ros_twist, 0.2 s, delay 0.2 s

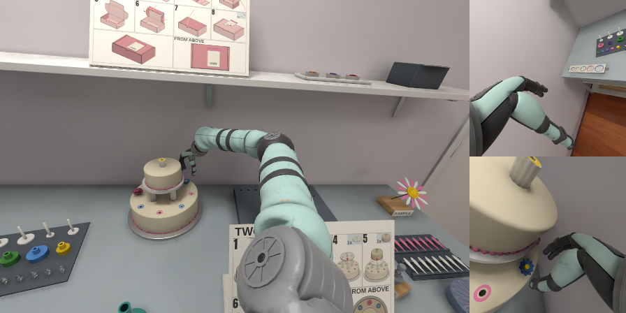R 502 -648 156, 1 0 -100, 97 -24 1, 47, tips 13 9 105, 20 69 106, 5 69 105. L 408 364 507, 0 0 -100, -100 0 0, 81, tips 13 10 103, 18 -89 104, 3 -90 105. Base. Head -66 27. Camera 77 -85 615, 32 -81 -48, -91 -41 8

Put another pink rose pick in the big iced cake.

right_twist: {linear: {x: -0.147, y: -0.100, z: 0.007}, angular: {x: -0.01, y: -0.01, z: -0.66}}
right_gripper: {position: 0.047}
right_thumb: {thumb_x: 0.000, thumb_y: 0.000, thumb_z: 0.000}
right_index: {index_x: 0.000, index_y: 0.000, index_z: 0.000}
right_middle: {middle_x: 0.000, middle_y: 0.000, middle_z: 0.000}
left_twist: {linear: {x: 0.000, y: 0.000, z: 0.000}, angular: {x: 0.00, y: 0.00, z: 0.00}}
left_gripper: {position: 0.081}
left_thumb: {thumb_x: 0.000, thumb_y: 0.000, thumb_z: 0.000}
left_index: {index_x: 0.000, index_y: 0.000, index_z: 0.000}
left_middle: {middle_x: 0.000, middle_y: 0.000, middle_z: 0.000}
cmd_vel: {linear: {x: 0.000, y: 0.000}, angular: {z: 0.00}}
head: {pan: 0.00, tilt: 0.00}
